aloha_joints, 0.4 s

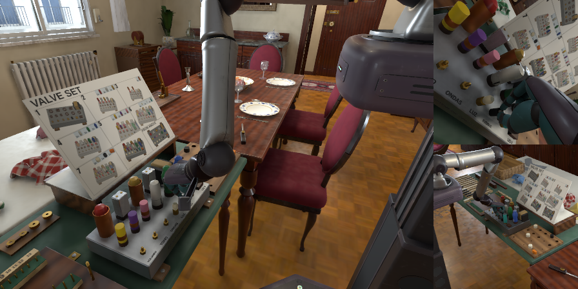R joints 2 95 27 97 34 -69 -52, 475 90 98, 7 -35 -93, 100 0 8, 0, tips 15 36 124, 16 55 126, 6 44 70, -10 41 62, -22 40 56. Torso joints 968. Base. Camera 183 541 558, 34 -81 -49, -92 -40 2
[0.034, 1.657, 0.473, 1.691, 0.596, -1.204, -0.899, 0.00, 0.015, 0.036, 0.124, 0.016, 0.055, 0.126, 0.006, 0.044, 0.070, -0.010, 0.041, 0.062, -0.022, 0.040, 0.056, 0.968, 0.000, 0.000, 0.000]

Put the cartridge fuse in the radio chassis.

[0.035, 1.658, 0.473, 1.690, 0.596, -1.204, -0.899, 0.11, 0.015, 0.025, 0.124, 0.015, 0.066, 0.125, 0.006, 0.044, 0.071, -0.010, 0.041, 0.063, -0.021, 0.040, 0.057, 0.968, 0.000, 0.000, 0.000]
